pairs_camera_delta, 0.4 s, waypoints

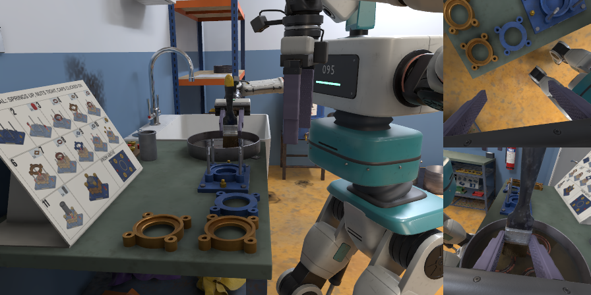R 30 -54 1151, -7 67 -74, -99 0 10, 50. L 146 -36 650, 2 96 27, 39 -25 89, 128. Base. Camera 331, -2 -96 -27

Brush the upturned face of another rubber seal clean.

R: position x=+63 y=+1 z=-6 rotation rx=+0.4 ry=+0.6 rz=-0.2 grip=-10 | L: position x=+0 y=+0 z=+0 | base forward=+0 left=+0 turn_left=+0.0
